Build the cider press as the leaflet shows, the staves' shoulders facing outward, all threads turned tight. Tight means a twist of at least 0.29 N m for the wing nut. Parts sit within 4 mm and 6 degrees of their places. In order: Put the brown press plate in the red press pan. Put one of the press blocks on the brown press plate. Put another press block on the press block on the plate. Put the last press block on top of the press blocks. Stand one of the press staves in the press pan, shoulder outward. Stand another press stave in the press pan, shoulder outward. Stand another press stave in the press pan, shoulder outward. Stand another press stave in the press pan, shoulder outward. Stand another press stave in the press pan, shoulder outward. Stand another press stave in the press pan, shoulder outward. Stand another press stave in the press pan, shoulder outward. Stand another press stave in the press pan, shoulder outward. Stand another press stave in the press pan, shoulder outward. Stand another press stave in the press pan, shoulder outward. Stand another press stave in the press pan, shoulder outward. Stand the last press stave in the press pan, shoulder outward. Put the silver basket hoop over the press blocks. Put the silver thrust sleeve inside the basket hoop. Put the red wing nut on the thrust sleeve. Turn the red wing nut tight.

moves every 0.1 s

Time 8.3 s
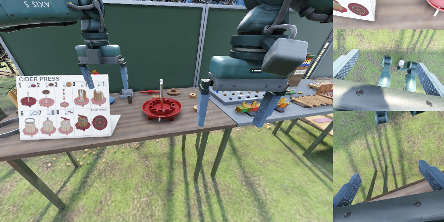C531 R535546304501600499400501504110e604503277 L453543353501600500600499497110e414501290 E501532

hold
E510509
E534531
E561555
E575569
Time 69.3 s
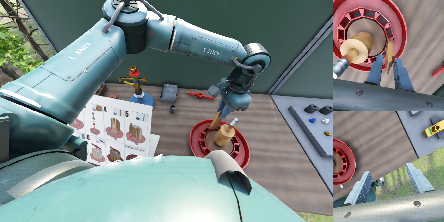C550 R621564267510597524593500462066e629543187 L555597322500600500487500599022e481527328 E522550

hold
L500495500
L500488500
L498480501
L494474502500499500514
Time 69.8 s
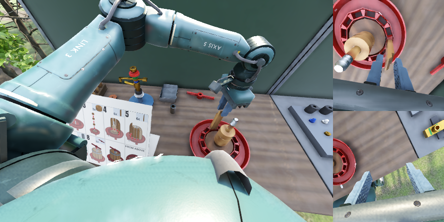C550 R621564267510597524593500462066e629543187 L554592322500600500487500599022e480524327 E522550

L482477507500496500500
L469485512500492500500
L455493516500488500500e456489509
L446499519500486500500e447491508
L442501521500486500500
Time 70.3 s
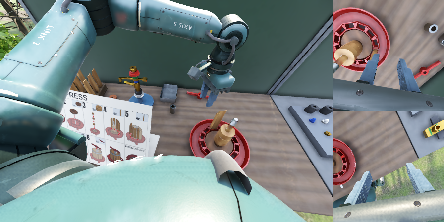C550 R621564267510597524593500462066e629543187 L535585329500600500470500595036e461518331 E522550

L442502521500486500500
L442502521500485501500
L441501521500485501500
L441501521500486501500e447502489
L442502521500486500500
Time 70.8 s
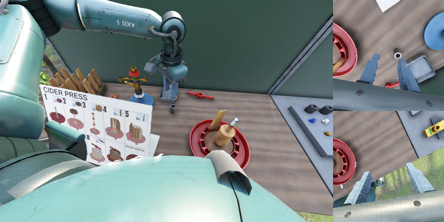C550 R621564267510597524593500462066e629543187 L503586341500600500445500584036e430519329 E522550

L443502521500485500500
L442502521499485501500
L441501522500485501500
L442501522500486501500e463510478
L442501521500486501500e467509477
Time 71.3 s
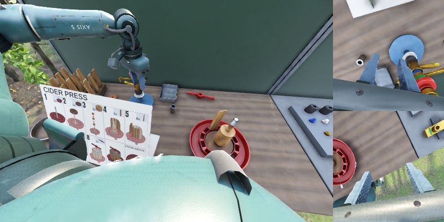C550 R621564267510597524593500462066e629543187 L471587353500600500424500565036e405525318 E522550

L442501521500485501500e470511477
L441502521500485501500e474512478
L442502521500486500500
L443503520500486500500
L442503521500485501500
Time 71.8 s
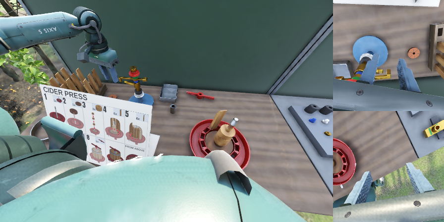C550 R621564267510597524593500462066e629543187 L439588365501600500409501541036e391532307 E522550

L443504521500486501500
L442504521500486501500
L442504521500485501500
L446504520501486501500e501499502
L455508517501489501500e503498504
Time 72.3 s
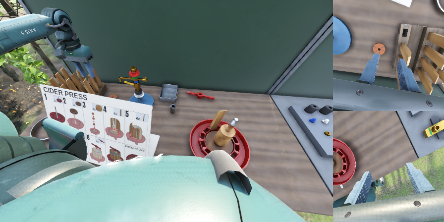C550 R621564267510597524593500462066e629543187 L408590377500600499401500515036e388535304 E522550

L466511513501491500500e504499506
L481512508500495500500
L492510504
L498506501
hold
